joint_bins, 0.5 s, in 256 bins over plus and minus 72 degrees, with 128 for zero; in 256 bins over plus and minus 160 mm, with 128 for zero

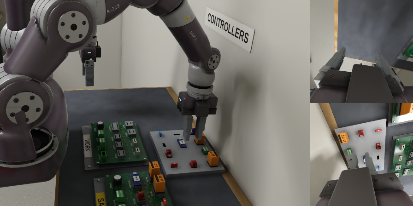R joints -17 36 18 85 0 43 111, 485 -59 75, -2 0 -100, -100 7 2, 25. L joints 42 1 30 127 -1 22 -41, 246 357 97, 0 0 -100, 0 -100 0, 94. Torso joints 661. Base. Camera 126 -764 540, 29 85 -43, 95 -29 7

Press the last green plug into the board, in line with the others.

132 140 123 114 129 135 124 67 128 128 128 128 128 128 128 255 128 128 128 128
